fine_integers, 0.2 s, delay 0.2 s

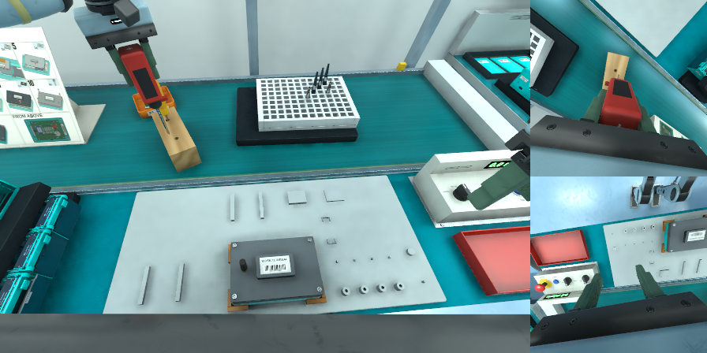R 345 -294 277, 1 0 -100, -17 98 -1, 59. L 648 256 251, -1 -1 -100, -49 87 0, 42. Base. Head 0 54. Camera 199 0 517, 58 0 -81, 0 -100 0
34547,-29388,27706,-2727,31239,-79,5935,64812,25586,25075,7978,-30307,61,4185,0,0,0,10,9478

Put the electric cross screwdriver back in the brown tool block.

34522,-29397,27714,-2728,31235,-78,5935,64728,24966,25036,7974,-30308,62,3248,-17,-4,2,15,9479
